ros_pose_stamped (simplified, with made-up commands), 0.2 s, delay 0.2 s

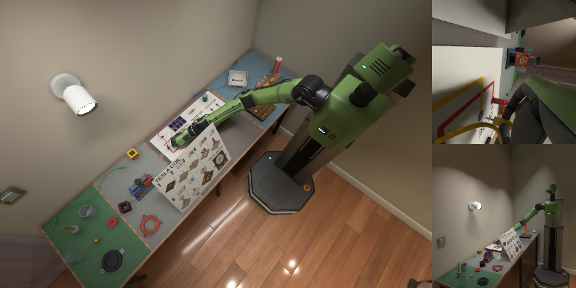R 506 -625 62, 28 -80 -53, 94 33 0, 0, tips 18 35 106, 19 55 108, 7 45 62, -10 43 55. Base. Camera 766 -32 1238, -32 -30 -90, -70 72 1
pose: {position: {x: 0.5063, y: -0.6254, z: 0.0622}, orientation: {x: 0.507, y: 0.713, z: -0.282, w: 0.395}}
gripper: {position: 0.0002}
thumb: {thumb_x: 0.0178, thumb_y: 0.0349, thumb_z: 0.1061}
index: {index_x: 0.0190, index_y: 0.0553, index_z: 0.1081}
middle: {middle_x: 0.0067, middle_y: 0.0448, middle_z: 0.0621}
ring: {ring_x: -0.0100, ring_y: 0.0433, ring_z: 0.0554}
base: {forward: 0.0000, left: 0.0000, turn_left: 0.000}

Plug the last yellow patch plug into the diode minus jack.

pose: {position: {x: 0.5100, y: -0.6279, z: 0.0575}, orientation: {x: 0.510, y: 0.710, z: -0.284, w: 0.394}}
gripper: {position: 0.0000}
thumb: {thumb_x: 0.0184, thumb_y: 0.0449, thumb_z: 0.1011}
index: {index_x: 0.0207, index_y: 0.0454, index_z: 0.1027}
middle: {middle_x: 0.0067, middle_y: 0.0446, middle_z: 0.0626}
ring: {ring_x: -0.0099, ring_y: 0.0426, ring_z: 0.0558}
